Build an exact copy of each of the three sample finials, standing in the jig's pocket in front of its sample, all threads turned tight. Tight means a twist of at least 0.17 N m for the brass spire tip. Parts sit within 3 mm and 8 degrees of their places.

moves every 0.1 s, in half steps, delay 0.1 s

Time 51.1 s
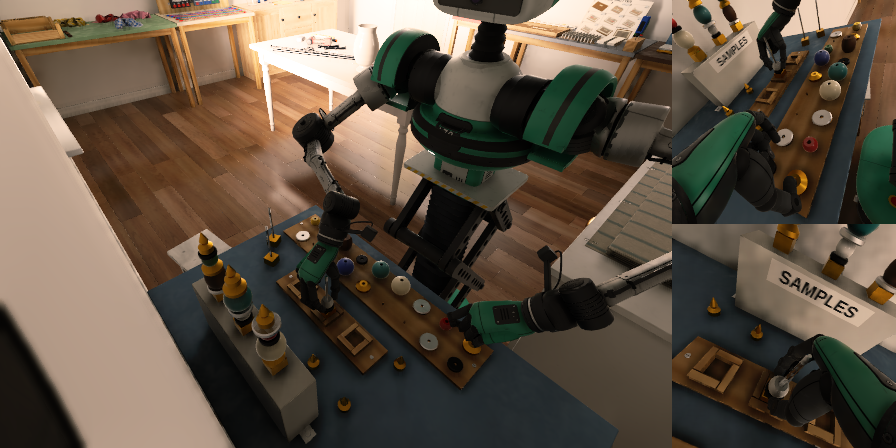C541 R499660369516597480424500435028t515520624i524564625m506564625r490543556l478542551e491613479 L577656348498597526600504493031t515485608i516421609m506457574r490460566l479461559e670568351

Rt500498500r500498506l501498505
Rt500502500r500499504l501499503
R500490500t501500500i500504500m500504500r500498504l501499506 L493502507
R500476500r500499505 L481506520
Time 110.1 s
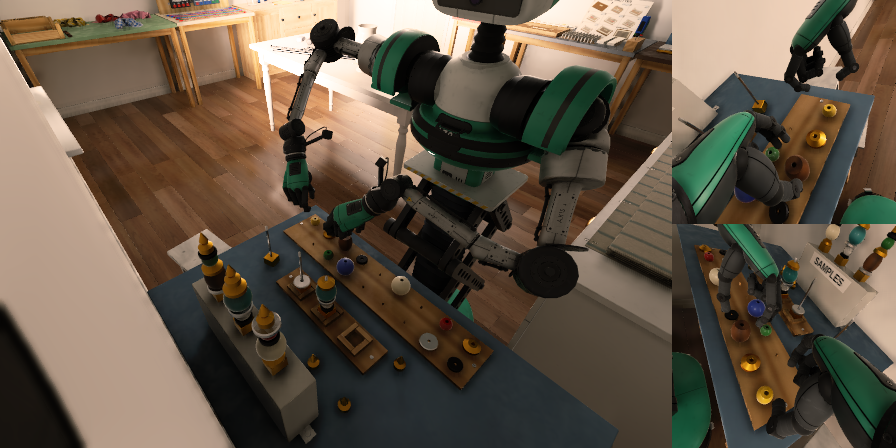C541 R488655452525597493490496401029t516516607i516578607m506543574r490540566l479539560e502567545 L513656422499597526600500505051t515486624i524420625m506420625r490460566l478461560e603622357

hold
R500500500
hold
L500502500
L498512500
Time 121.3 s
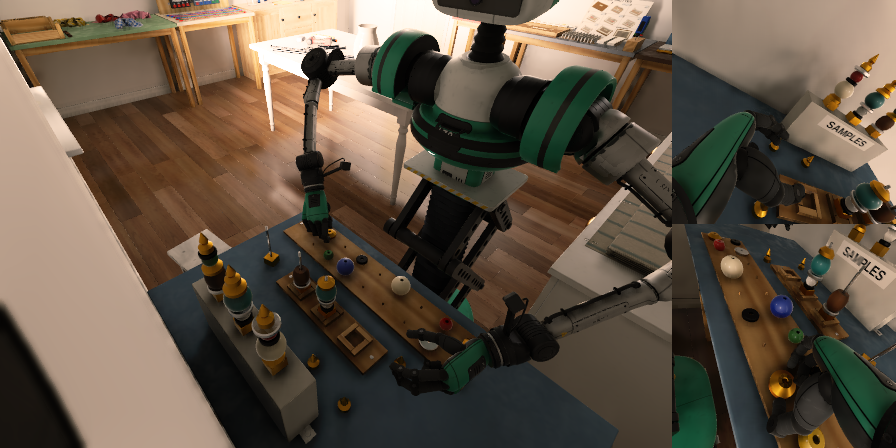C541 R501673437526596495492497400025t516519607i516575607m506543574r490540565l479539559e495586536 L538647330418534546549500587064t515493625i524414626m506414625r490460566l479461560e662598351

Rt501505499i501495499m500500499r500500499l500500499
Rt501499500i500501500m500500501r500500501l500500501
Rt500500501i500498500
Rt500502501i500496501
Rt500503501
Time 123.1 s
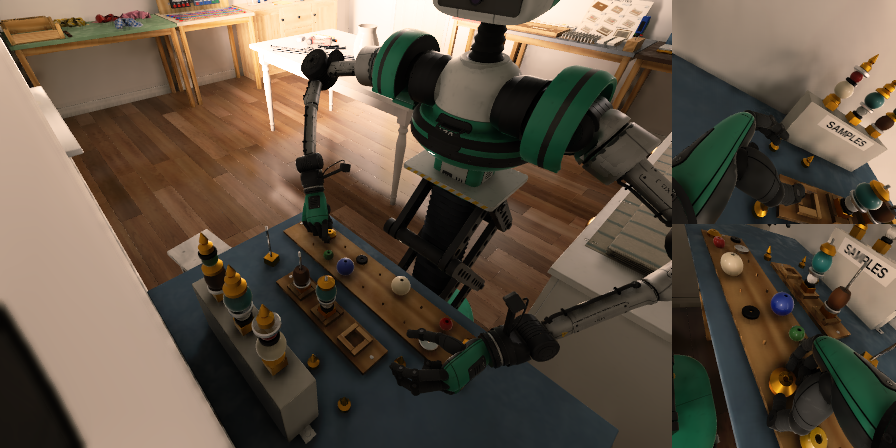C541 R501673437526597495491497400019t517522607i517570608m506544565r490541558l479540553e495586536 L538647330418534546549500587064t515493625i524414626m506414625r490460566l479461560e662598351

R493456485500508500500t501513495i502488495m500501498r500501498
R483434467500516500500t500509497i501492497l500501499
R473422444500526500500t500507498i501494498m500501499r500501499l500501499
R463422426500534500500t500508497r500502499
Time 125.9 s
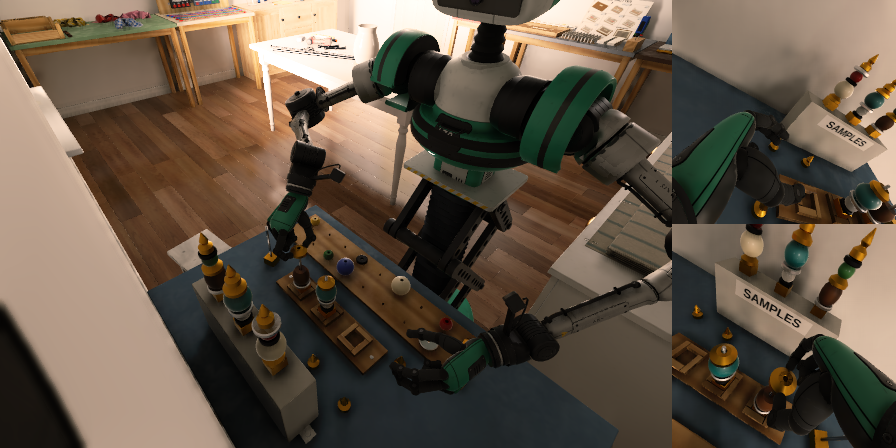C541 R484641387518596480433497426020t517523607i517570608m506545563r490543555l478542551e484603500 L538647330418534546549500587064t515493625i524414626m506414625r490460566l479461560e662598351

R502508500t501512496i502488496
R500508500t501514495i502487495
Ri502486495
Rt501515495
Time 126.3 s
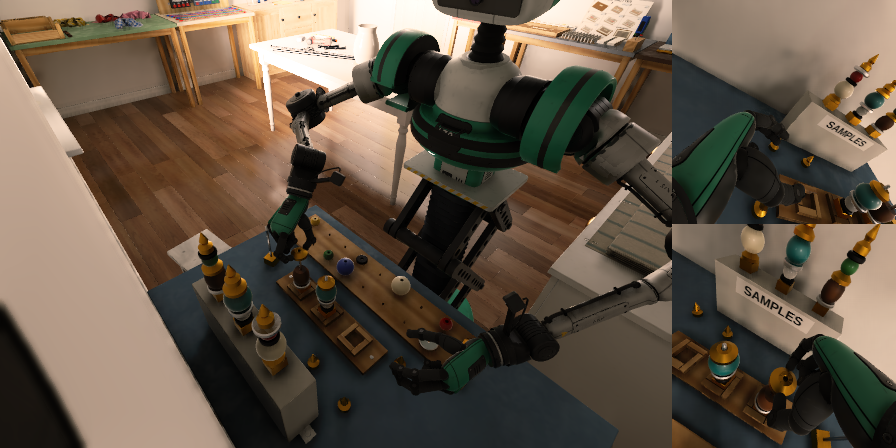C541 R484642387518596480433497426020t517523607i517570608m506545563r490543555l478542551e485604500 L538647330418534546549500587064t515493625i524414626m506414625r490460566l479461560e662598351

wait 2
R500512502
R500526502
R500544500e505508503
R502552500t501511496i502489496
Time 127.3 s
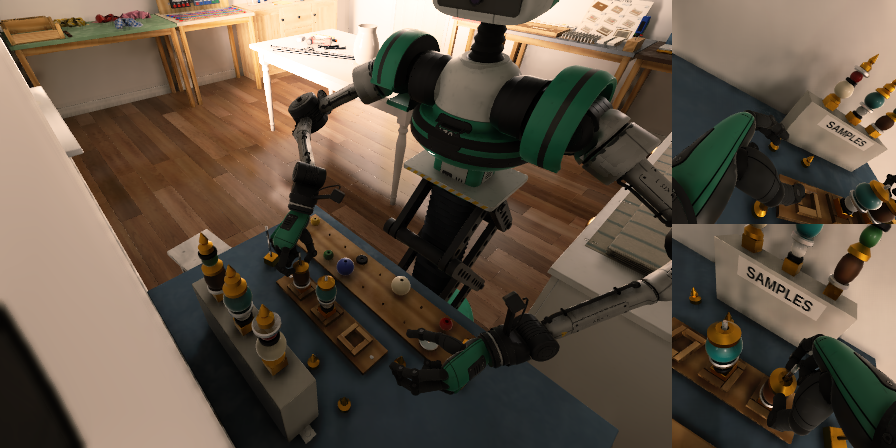C541 R484654387518596480433497426021t517522607i517571608m506545563r490543555l478542551e486607501 L538647330418534546549500587064t515493625i524414626m506414625r490460566l479461560e662598351

Rt500497500i500502500
Rt499495500i499506500m500499502r500499501l500499501
Rt499495500i499506499m500499506r500499502
Rt499497500m500498507r500498506l501498505
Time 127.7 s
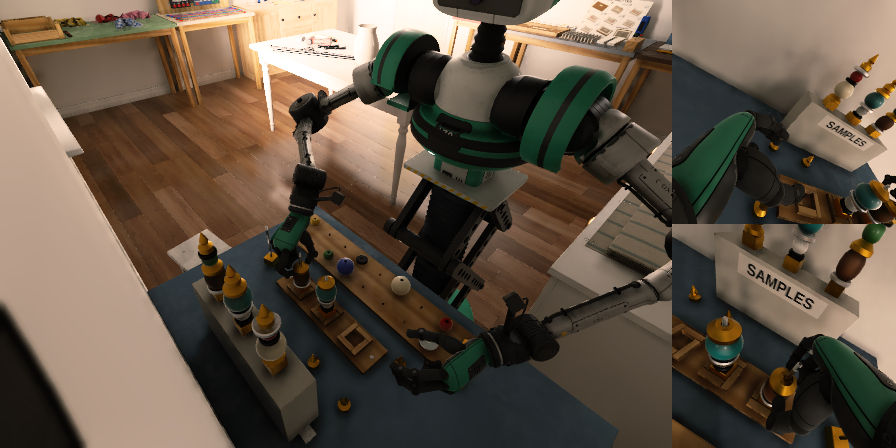C541 R484654387518596480433497426027t517517607i516575608m506544564r490543556l478541551e486607501 L538647330418534546549500587064t515493625i524414626m506414625r490460566l479461560e662598351

Rm500499507r500499504l501499504
R500492500m500500506r500498507l501499506
R500478500500502500500r500499505
R500452498500506502500l500499504
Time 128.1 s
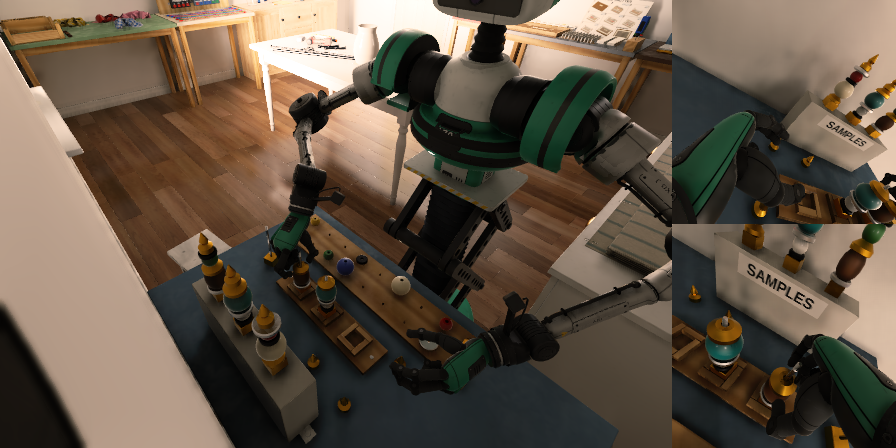C541 R484654387518596480433497426030t516516607i516578607m506543572r490540563l479540557e486607501 L538647330418534546549500587064t515493625i524414626m506414625r490460566l479461560e662598351

R500426492500514502500m500500501r500500502l500500502
R504412477500522500500t501505499i501495500m500500501l500500501
R510412455500526500500e489488431
R515432430500530500500i500498500e495494401
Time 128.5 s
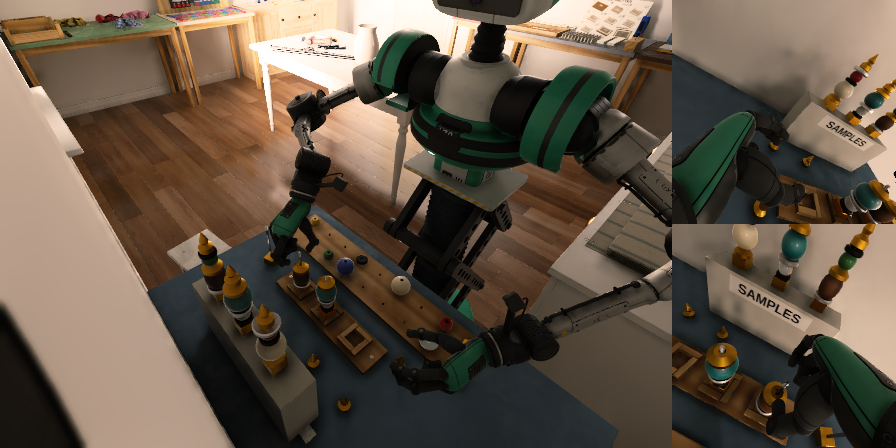C541 R484639384515596478425497434027t516518607i516576607m506543574r490540566l479539559e484604494 L538647330418534546549500587064t515493625i524414626m506414625r490460566l479461560e662598351

R517462407500534500500t500503499i500497499m500500499
R521500396502536500500t499500500i500499500m500501500
R522528394502538502500t499500500i500497500m500500499
R521550398500538502500t500504500i501494499m500500498r500500498l500500498
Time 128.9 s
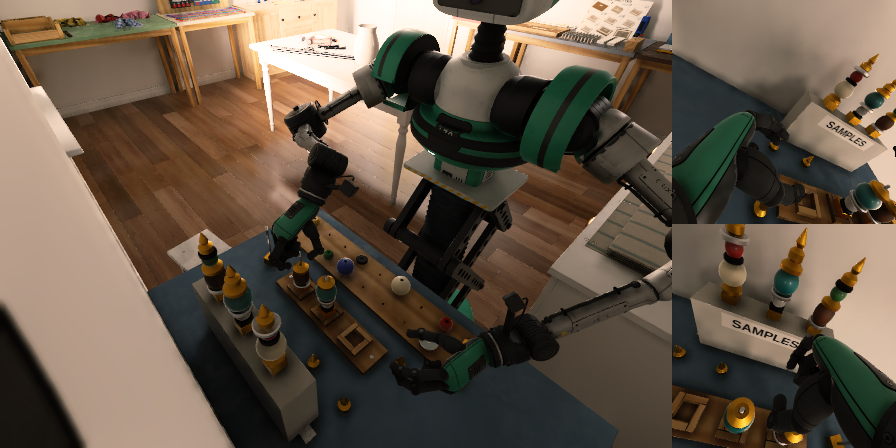C541 R487633366510597476411498454022t516521606i517573607m506544574r490540566l479539559e489606468 L538647330418534546549500587064t515493625i524414626m506414625r490460566l479461560e662598351

R518564405498538502500t500499500i500499500m500499500r499500500l501500500
R518576413498538502500t501499501i500502501m500500501r500500501l500500501e568508399
R515584422500536502500t500498500e573504406
R514586436500532502500e570496419
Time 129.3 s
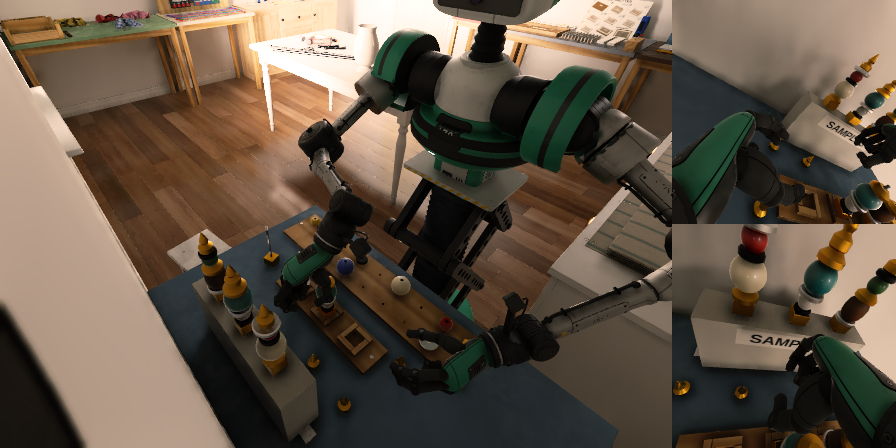C541 R491647347503597475402497478022t516521606i517572607m506543574r490540566l479539560e502608447 L538647330418534546549500587064t515493625i524414626m506414625r490460566l479461560e662598351

R512582455498524500500e557488436
R505566473498518502500e542484455
R500550488498512502500e527488472
R499530496
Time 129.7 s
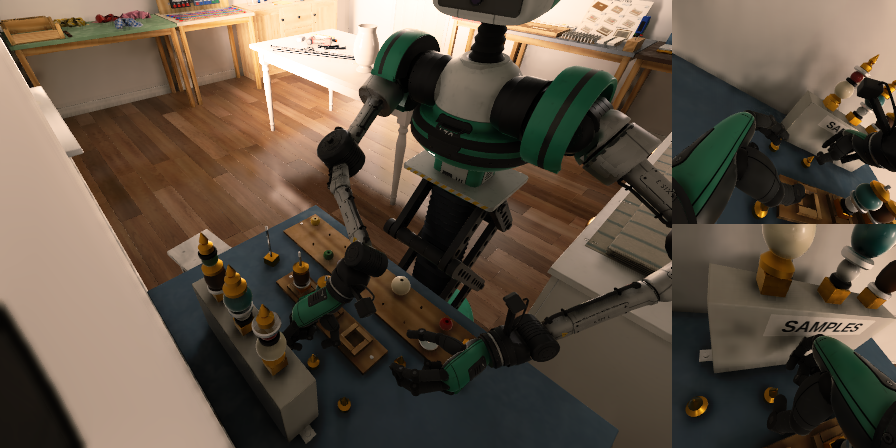C541 R492661338498597475400496494022t516521606i517573608m506544574r490540566l478539560e512605437 L538647330418534546549500587064t515493625i524414626m506414625r490460566l479461560e663598351

hold
R500504502
hold
hold
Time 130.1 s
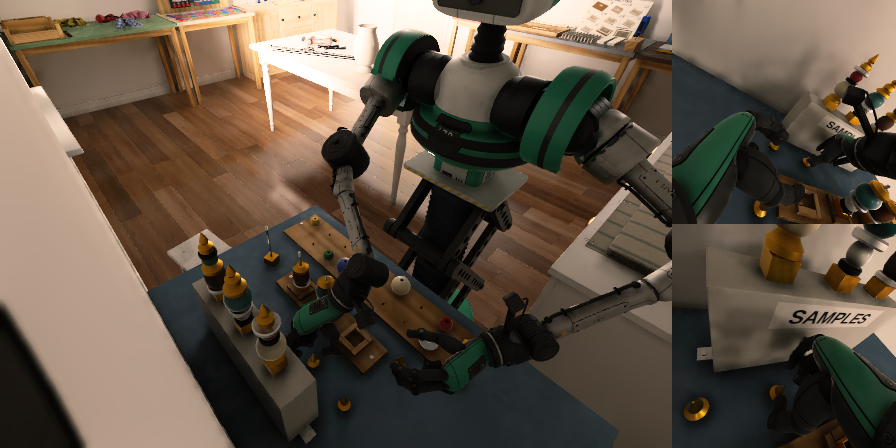C541 R492664338497597474400496496022t516521606i517573608m506544574r490540566l478539560e512605437 L538647330418534546549500587064t515493625i524414626m506414625r490460566l479461560e663598351

R499512504e498496500
R500528508500502498500e498496500
R498544509e506504499
R501552506t501502500i500497500
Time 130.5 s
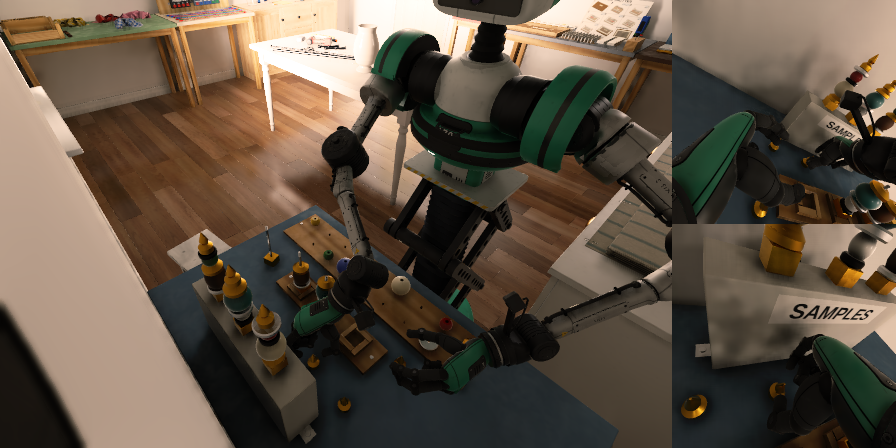C541 R492668339498596474400497496022t516521606i517573608m506544574r490540566l478539560e512605436 L538647330418534546549500587064t515493625i524414626m506414625r490460566l479461560e662598351

R500544502i500498499l501500499
R502530500t501506499i501494498m500500498r500500498l501500498
R500514500t500501500i500499500m500500501r499500500l501500500
Rt500503499i501496499m500500499r500500499l500500499
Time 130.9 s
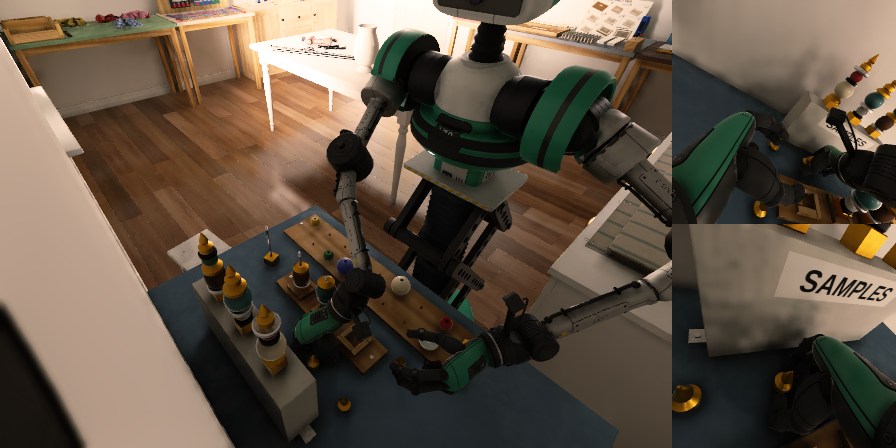C541 R492676339498596474400497496017t517524605i517569607m506544573r490540565l479539559e516607436 L538647330418534546549500587064t515493625i524414626m506414625r490460566l479461560e662598351

Rt500507499i501493498m500500497r500500497l500500498
Rt500508498i501491497
Rt501512497i502489496m500500497r500500497l501500497
Rm500500497r500500497
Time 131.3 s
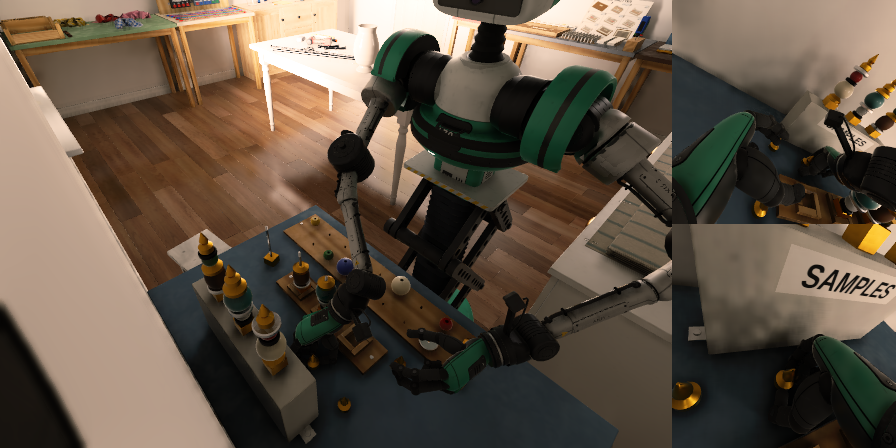C541 R492676340498596474400497496011t517528605i518564606m506544571r490540563l479539557e516607436 L538647330418534546549500587064t515493625i524414626m506414625r490460566l479461560e662598351

Rt501512497i502489496m500500497l501501498
Rt501512496i502488495m500500497r500500497l500500498
Rt501513495i502487495m500500497l500500498
Rm500500497r500501497l500500498
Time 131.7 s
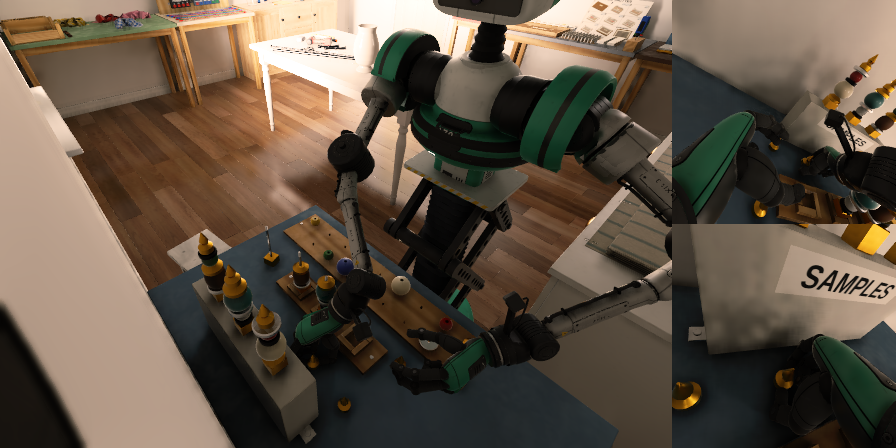C541 R492675340498596474400497496010t517529606i518564607m506544567r490540560l479540554e515607436 L538647330418534546549500587064t515493625i524414626m506414625r490460566l479461560e662598351

hold
Rm500501498l500501498
R498500500
R498488500m500501498r499501499
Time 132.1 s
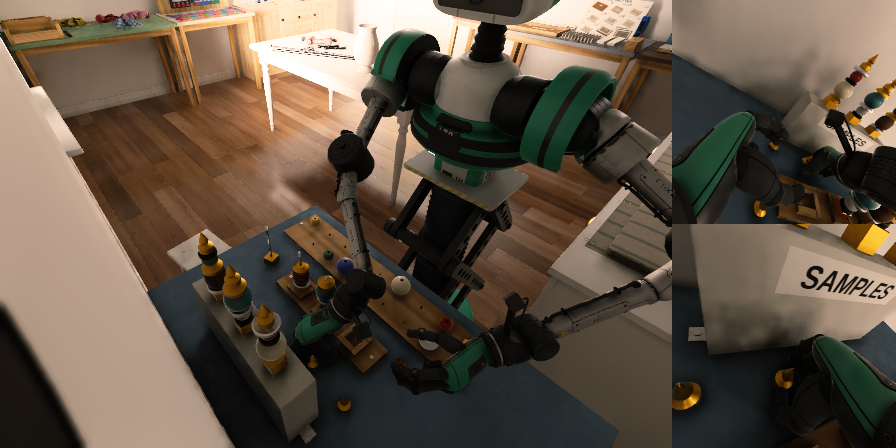C541 R492675340498596474400497496010t517529606i518564607m506545564r490541557l479541552e515607436 L538647330418534546549500587064t515493625i524414626m506414625r490460566l479461560e662598351

R498470500500496500500
R499436506500488500500t501509496i501490496l500501499
R499410516500478500500t501505497i500494497r500501499e428476540
R500394531500468500500t501506497e413470558
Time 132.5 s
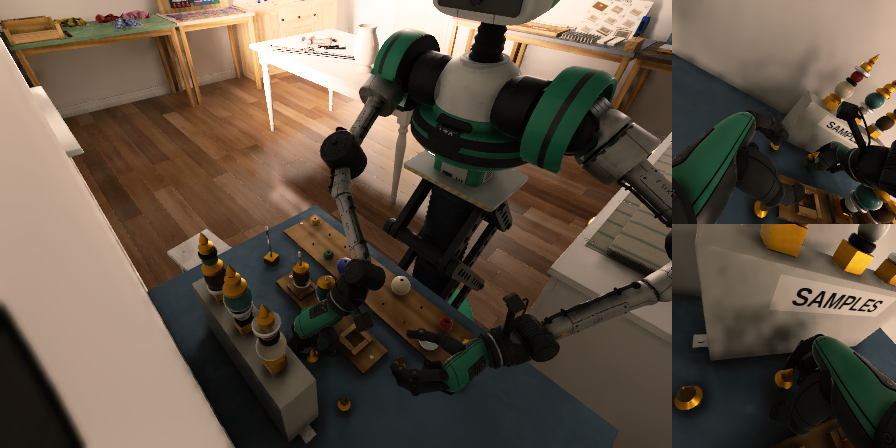C541 R492665341500596474401497489010t517529606i518564608m506545563r490542556l478541551e507605440 L538647330418534546549500587064t515493625i524414626m506414625r490460566l479461560e662598351

R503394546500462500500t501507496i501492496r500502499e412468572
R504400560502458500500t501509496i502491496
R504408571502458500500t500510495i502489495
R504420583502458500500t500511494i502488494
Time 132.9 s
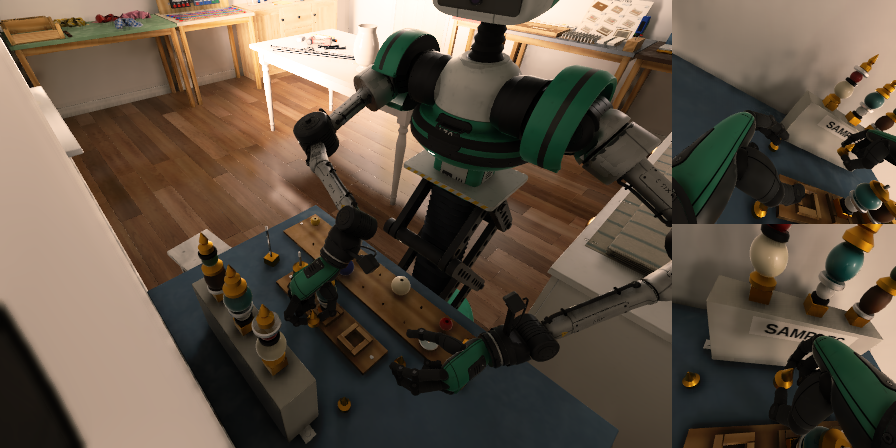C541 R493645352506597475407496463010t518529606i518564607m506545562r490543556l478542551e491599456 L538647330418534546549500587064t515493625i524414626m506414625r490460566l479461560e662598351

R506432593500458498500t501513494i503487493
R508452594500464498500i503487493e454474607
R507474586500470498500
R506498562502478500500
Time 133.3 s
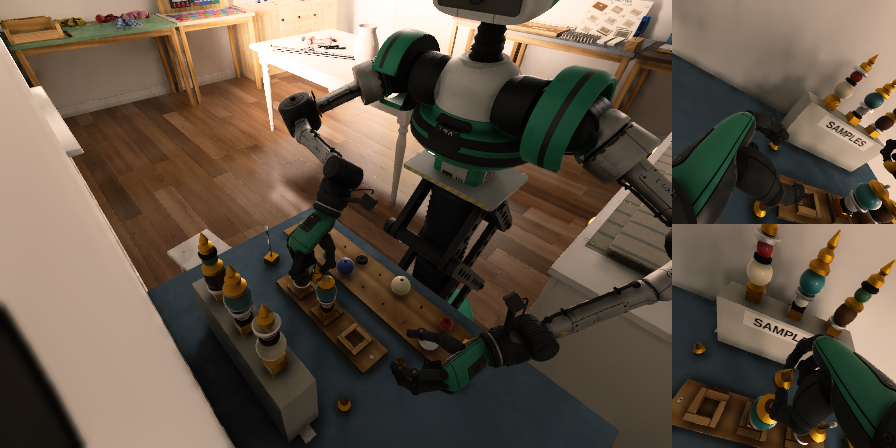C541 R495635370512596477419496441010t517529606i519564608m506545562r490543556l478542551e481595477 L538647330418534546549500587064t515493625i524414626m506414625r490460566l479461560e662598351

R503512536502486500500
R503516514t501511495i501488494
R501512504t501507497i500492497
R500506502500498498500t501505497i500494497
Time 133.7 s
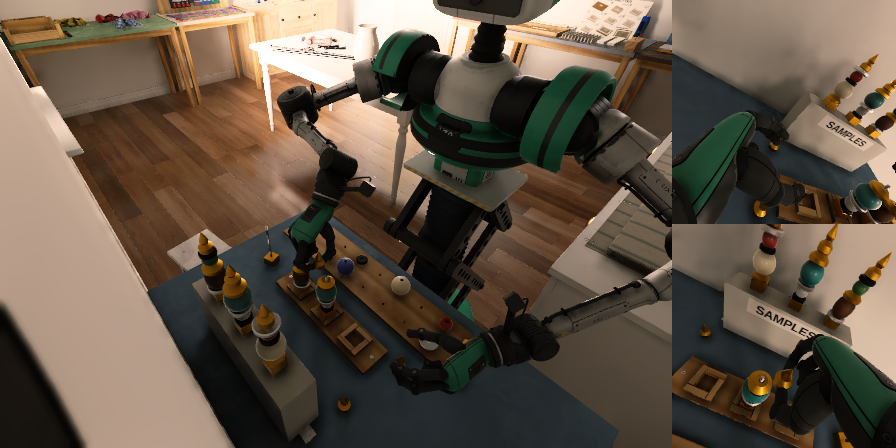C541 R495637375513597478423496436010t517529606i518564608m506545562r490543556l478542551e481595483 L538647330418534546549500587064t515493625i524414626m506414625r490460566l479461560e662598351

hold
hold
hold
hold
R505500493
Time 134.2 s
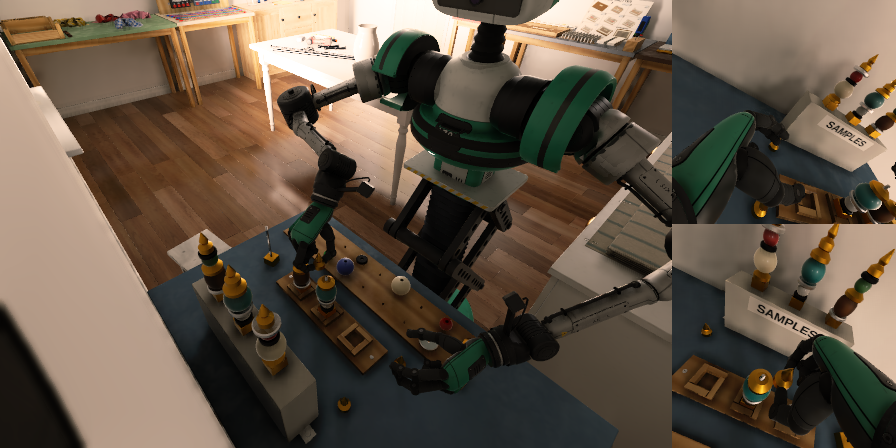C541 R495638375514596478423497436010t518529606i518564607m506545562r490543556l478542551e481595483 L538647330418534546549500587064t515493625i524414626m506414625r490460566l479461560e662598351

R511502484
R516502479
R518502478
R513502483
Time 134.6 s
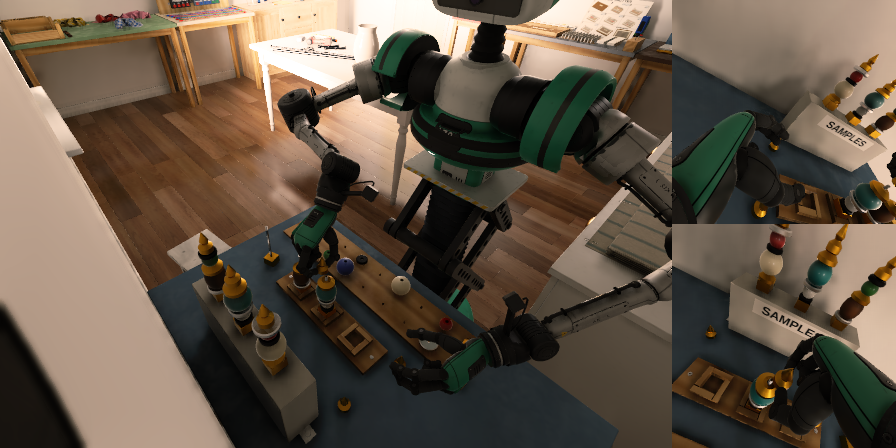C541 R498638371514597478423497436010t518529606i518564607m506545562r490543556l478542551e482596479 L538647330418534546549500587064t515493625i524414626m506414625r490460566l479461560e662598351

R508502490
R502506498
R500508500
R500510500
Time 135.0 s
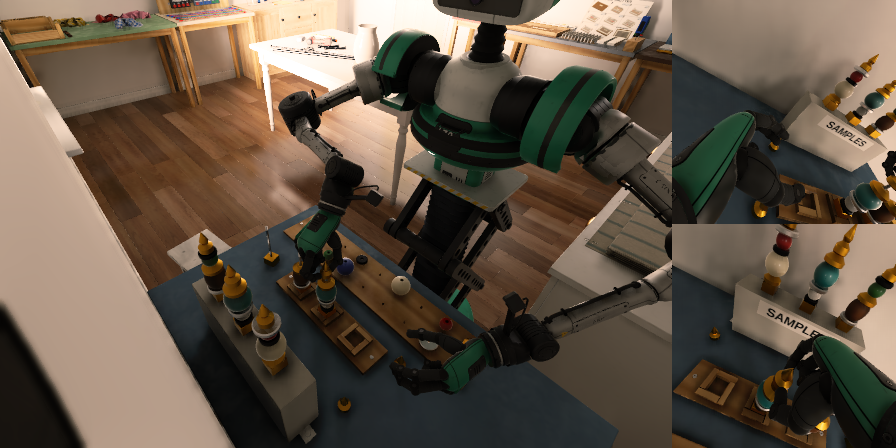C541 R499640370514597478423497436010t518529606i518564607m506545562r490543556l478542551e482597477 L538647330418534546549500587064t515493625i524414626m506414625r490460566l479461560e662598351

R500506500
R502504500
hold
hold
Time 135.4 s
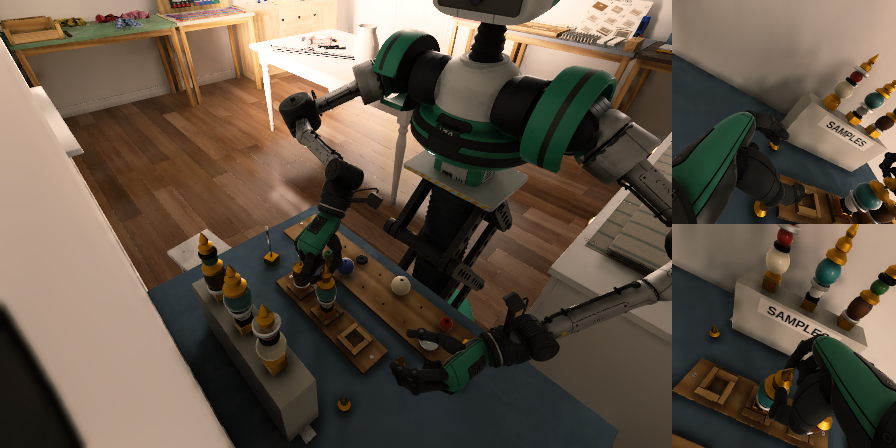C541 R499641370514597478423497436010t518529606i518564607m506545562r490543556l478542551e482598477 L538647330418534546549500587064t515493625i524414626m506414625r490460566l479461560e662598351

hold
R500502500
R500504500
Rt499505498
R500502502
hold
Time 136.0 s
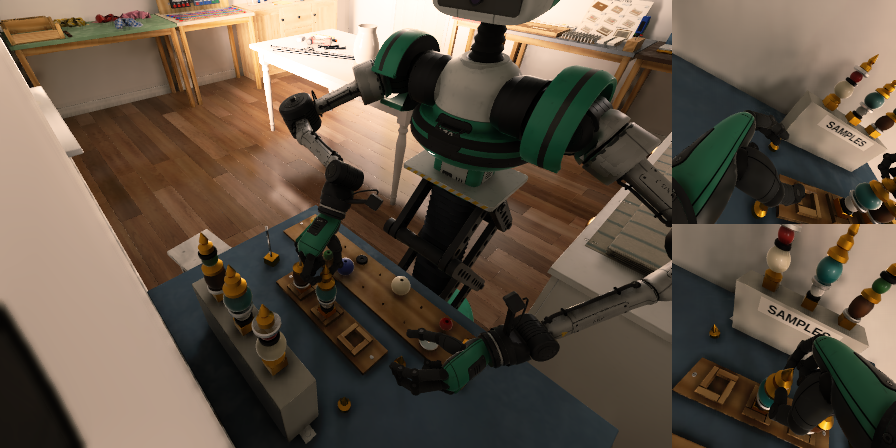C541 R499641370514597478423497436010t518529606i518564607m506545562r490543556l478542551e482598477 L538647330418534546549500587064t515493625i524414626m506414625r490460566l479461560e662598351

hold
hold
R500500500500512500500
R500500500500528500500e506504476
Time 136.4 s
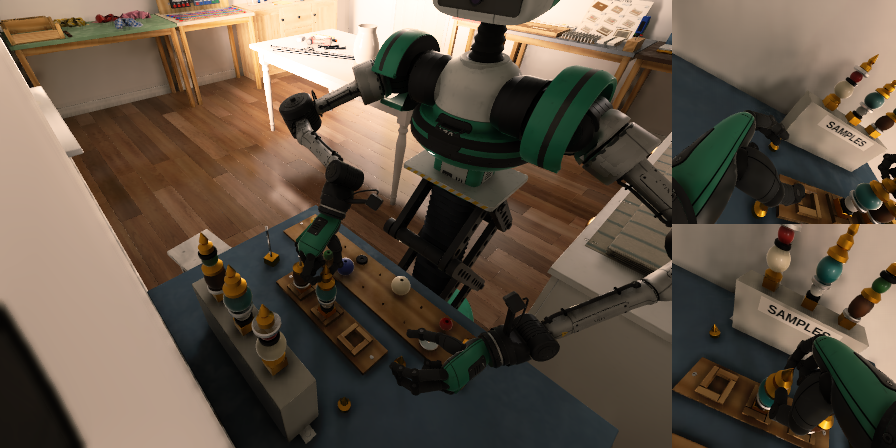C541 R499641370514596478422497438010t518529606i518564607m506545562r490543556l478542551e483598477 L538647330418534546549500587064t515493625i524414626m506414625r490460566l479461560e662598351

R502500500502554500500
R502502500502570502500t500504498i501495498
R504500499500564502500t500501499i500498499
R502500500500546502500t500499500i500501500
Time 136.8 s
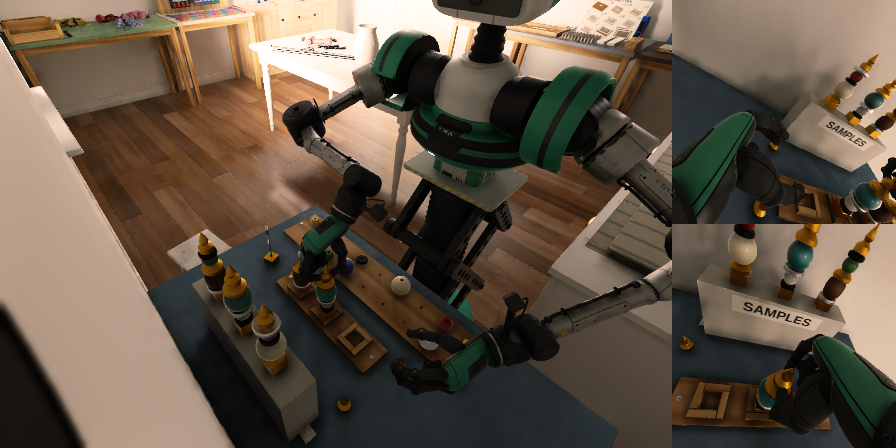C541 R499641370504597474404497473010t517529606i518564607m506545562r490543556l478542551e487602467 L538647330418534546549500587064t515493625i524414626m506414625r490460566l479461560e663598351

R500498500500524500500t500498500i500501500
Rt500497500i500502500
R498498500t500497501i500502500
Rt500494501i499505500m500499502r500499501l500499501
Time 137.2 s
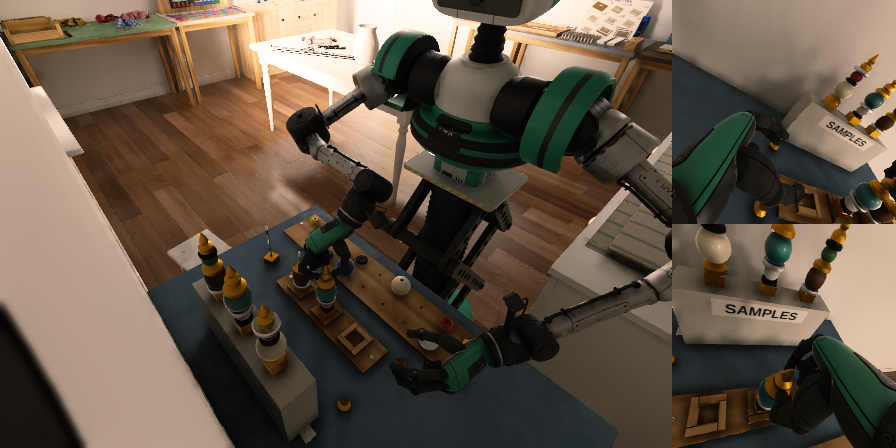C541 R499641370501597474401497483014t517526606i518567608m506545562r490543556l478542551e488603464 L538647330418534546549500587064t515493625i524414626m506414625r490460566l479461560e663598351

Rt500494501m500499506r500499502
Rt500496500m500498507r500498506l500499504
Rt500500499m500499507r500499504l501499504
Ri500501500m500500506r500498507l501499506
